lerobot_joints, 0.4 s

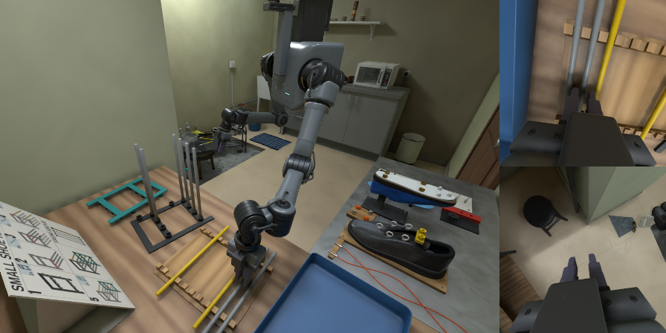R joints -22 8 -9 128 -3 -88 3, 353 -207 45, 30 0 -96, 21 -98 6, 24. L joints 24 19 48 70 -54 -96 40, 457 607 46, 8 6 -99, 61 -79 0, 18. Torso joints 482. Base. Camera 585 985 644, -29 -81 -51, -95 32 3
{"right_j1.pos": -21.9, "right_j2.pos": 7.6, "right_j3.pos": -9.2, "right_j4.pos": 128.0, "right_j5.pos": -3.3, "right_j6.pos": -88.3, "right_j7.pos": 2.5, "right_grip.pos": 26, "left_j1.pos": 23.7, "left_j2.pos": 18.8, "left_j3.pos": 48.4, "left_j4.pos": 69.7, "left_j5.pos": -54.0, "left_j6.pos": -95.7, "left_j7.pos": 40.1, "left_grip.pos": 19, "t1.pos": 481.9, "forward.pos": 0.0, "left.pos": 0.0, "turn_left.pos": 0.0}

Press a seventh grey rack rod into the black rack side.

{"right_j1.pos": -21.9, "right_j2.pos": 7.7, "right_j3.pos": -9.3, "right_j4.pos": 128.0, "right_j5.pos": -3.3, "right_j6.pos": -88.3, "right_j7.pos": 2.6, "right_grip.pos": 26, "left_j1.pos": 25.1, "left_j2.pos": 22.0, "left_j3.pos": 45.3, "left_j4.pos": 60.3, "left_j5.pos": -50.8, "left_j6.pos": -94.4, "left_j7.pos": 39.1, "left_grip.pos": 19, "t1.pos": 481.9, "forward.pos": -0.1, "left.pos": 0.2, "turn_left.pos": 0.0}
